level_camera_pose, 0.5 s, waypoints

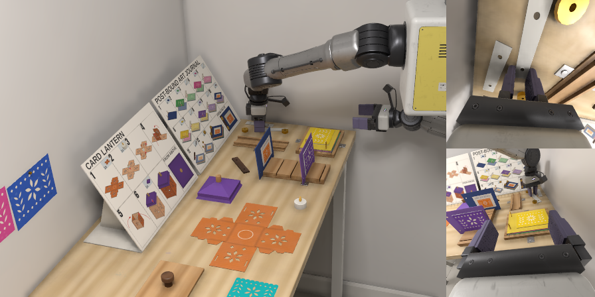R 404 986 2005, -93 6 36, 36 0 93, 94. L 70 1104 2198, 0 100 0, -10 0 -99, 22. Base. Camera 1937, -3 47 88, 100 6 0
R601747751407506536536500593094 L518776800500600500490500401022 B500500500

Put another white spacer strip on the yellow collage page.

L518773799500600500490500401000
